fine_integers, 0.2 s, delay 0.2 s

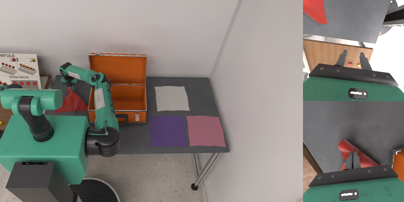R 703 95 60, 1 0 -100, -1 -100 0, 2. L 366 263 190, -1 -1 -100, -100 1 1, 42. Base. Camera -436 -363 1329, 64 -8 -77, -3 -100 8
70333,9522,5981,-31383,156,-84,225,36593,26263,19031,22057,-22245,20,4200,0,0,0

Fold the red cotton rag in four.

70339,9520,5992,-31387,162,-95,0,38040,24859,18465,23464,-20859,380,4200,3,0,-1
